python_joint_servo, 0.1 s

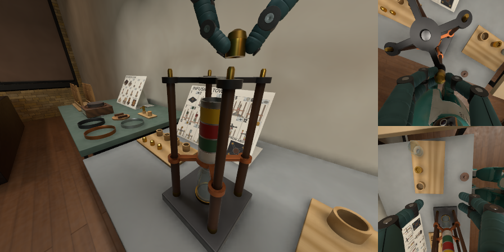R joints 104 55 -73 110 -74 92 80, 399 -99 1065, 1 -1 -100, -100 4 -1, 68, tips 0 -43 145, 12 42 147, -12 42 146. L joints 120 68 -83 123 -62 86 8, 332 136 1108, 1 1 -100, 34 -94 -1, 12, tips 0 16 145, 12 -14 147, -12 -14 147. Torso joints 482. Base. Head 43 23. Camera 176 63 1074, 67 63 -39, 68 -73 0
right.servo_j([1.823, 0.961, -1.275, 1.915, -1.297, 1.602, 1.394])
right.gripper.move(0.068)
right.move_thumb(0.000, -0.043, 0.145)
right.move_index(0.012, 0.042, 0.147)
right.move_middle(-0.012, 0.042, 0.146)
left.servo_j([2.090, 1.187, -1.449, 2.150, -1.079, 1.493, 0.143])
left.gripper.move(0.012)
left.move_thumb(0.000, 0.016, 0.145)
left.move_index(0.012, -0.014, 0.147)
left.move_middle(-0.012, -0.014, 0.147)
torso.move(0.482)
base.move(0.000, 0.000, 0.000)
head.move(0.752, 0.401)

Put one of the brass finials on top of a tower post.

right.servo_j([1.822, 0.962, -1.275, 1.915, -1.297, 1.602, 1.394])
right.move_thumb(0.000, -0.044, 0.145)
right.move_middle(-0.012, 0.042, 0.147)
left.servo_j([2.096, 1.170, -1.457, 2.160, -1.094, 1.500, 0.165])
left.gripper.move(0.000)
left.move_thumb(0.000, 0.006, 0.142)
left.move_index(0.012, -0.006, 0.144)
left.move_middle(-0.012, -0.007, 0.144)
